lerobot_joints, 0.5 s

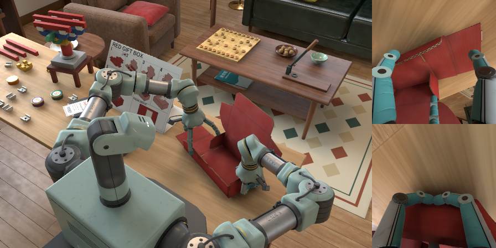R joints 83 24 -98 94 -133 91 97, 540 -94 754, 15 -1 -99, -61 78 -10, 11, tips 0 -8 132, 5 4 133, -23 13 132. L joints 94 35 -106 85 -105 76 103, 590 179 813, 12 -17 -98, 25 96 -14, 142, tips 0 82 146, 71 -41 146, -71 -41 146. Torso joints 269. Base. Camera -249 -412 1806, 59 46 -67, 62 -79 0
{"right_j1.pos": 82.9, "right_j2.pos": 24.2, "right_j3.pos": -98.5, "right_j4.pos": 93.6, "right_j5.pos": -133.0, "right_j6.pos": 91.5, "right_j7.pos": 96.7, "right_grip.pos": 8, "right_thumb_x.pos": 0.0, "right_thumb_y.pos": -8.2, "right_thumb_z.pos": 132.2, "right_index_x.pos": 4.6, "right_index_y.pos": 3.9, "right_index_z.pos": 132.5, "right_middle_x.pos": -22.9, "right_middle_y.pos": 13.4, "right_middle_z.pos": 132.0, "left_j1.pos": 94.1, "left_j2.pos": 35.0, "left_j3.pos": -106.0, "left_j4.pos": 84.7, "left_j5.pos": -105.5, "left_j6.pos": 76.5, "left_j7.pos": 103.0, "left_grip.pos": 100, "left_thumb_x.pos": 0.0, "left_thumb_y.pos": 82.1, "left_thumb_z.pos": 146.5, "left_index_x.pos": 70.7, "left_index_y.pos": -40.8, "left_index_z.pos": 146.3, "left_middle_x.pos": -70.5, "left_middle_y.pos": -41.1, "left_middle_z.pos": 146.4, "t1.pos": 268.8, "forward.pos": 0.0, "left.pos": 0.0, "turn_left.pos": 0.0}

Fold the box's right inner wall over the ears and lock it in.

{"right_j1.pos": 82.9, "right_j2.pos": 24.2, "right_j3.pos": -98.5, "right_j4.pos": 93.5, "right_j5.pos": -133.0, "right_j6.pos": 91.5, "right_j7.pos": 96.7, "right_grip.pos": 6, "right_thumb_x.pos": 0.0, "right_thumb_y.pos": -7.0, "right_thumb_z.pos": 130.9, "right_index_x.pos": 0.6, "right_index_y.pos": 3.1, "right_index_z.pos": 130.2, "right_middle_x.pos": -21.7, "right_middle_y.pos": 12.2, "right_middle_z.pos": 131.7, "left_j1.pos": 93.5, "left_j2.pos": 35.1, "left_j3.pos": -105.7, "left_j4.pos": 85.2, "left_j5.pos": -106.0, "left_j6.pos": 75.5, "left_j7.pos": 104.4, "left_grip.pos": 82, "left_thumb_x.pos": 0.0, "left_thumb_y.pos": 67.1, "left_thumb_z.pos": 149.1, "left_index_x.pos": 52.3, "left_index_y.pos": -30.4, "left_index_z.pos": 149.9, "left_middle_x.pos": -53.1, "left_middle_y.pos": -30.5, "left_middle_z.pos": 150.0, "t1.pos": 268.8, "forward.pos": 0.0, "left.pos": 0.0, "turn_left.pos": 0.0}
